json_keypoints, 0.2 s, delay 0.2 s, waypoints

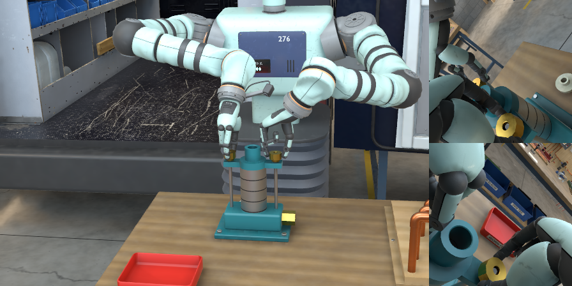R 504 -52 191, 0 0 -100, 98 -18 0, 15, tips 13 20 105, 13 59 105, 5 38 53. L 505 52 192, 0 1 -100, 18 98 1, 15, tips 13 -21 105, 13 -60 106, 6 -38 53. Base. Camera 1831 192 673, -93 -20 -32, -19 98 -4
{"right": {"points": [504.8, -51.7, 311.4, 486.9, -48.8, 191.4, 521.8, -55.3, 191.3], "thumb": [12.9, 20.1, 104.5], "index": [13.3, 58.6, 105.3], "middle": [5.4, 37.7, 52.8]}, "left": {"points": [504.7, 51.1, 312.2, 507.8, 69.1, 192.3, 501.4, 34.5, 192.1], "thumb": [12.9, -20.9, 104.6], "index": [12.7, -59.5, 105.6], "middle": [5.7, -37.9, 53.0]}, "base": [0.0, 0.0, 0.000]}

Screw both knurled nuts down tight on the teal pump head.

{"right": {"points": [505.0, -54.4, 311.5, 485.9, -59.3, 191.6, 522.8, -48.7, 191.4], "thumb": [12.4, 17.6, 104.5], "index": [13.8, 61.2, 105.2], "middle": [5.4, 37.7, 52.7]}, "left": {"points": [503.8, 49.6, 312.5, 498.4, 68.9, 192.7, 509.1, 31.9, 192.4], "thumb": [13.4, -17.4, 104.6], "index": [12.7, -62.4, 105.6], "middle": [5.7, -37.5, 53.2]}, "base": [-0.1, 0.1, 0.000]}
